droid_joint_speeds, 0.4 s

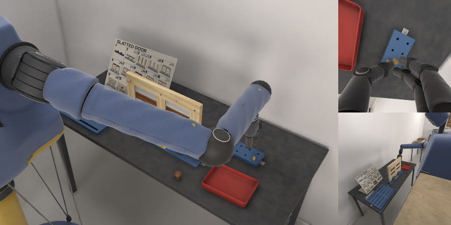R joints 48 65 -55 80 -70 -19 76, 782 -664 104, 22 -2 -98, 92 34 19, 0, tips 0 -12 176, 15 16 178, -15 6 176. Torso joints 812. Base. Camera -453 -1115 1331, 62 46 -64, 60 -80 0

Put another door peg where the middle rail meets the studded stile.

[-0.62, 0.49, 0.12, 0.88, 0.91, -0.18, 0.75, 1.00, 0.000, 0.000, 0.000, 0.000, 0.000, 0.000, 0.000, 0.000, 0.000, 0.000, 0.000, 0.000, 0.000]
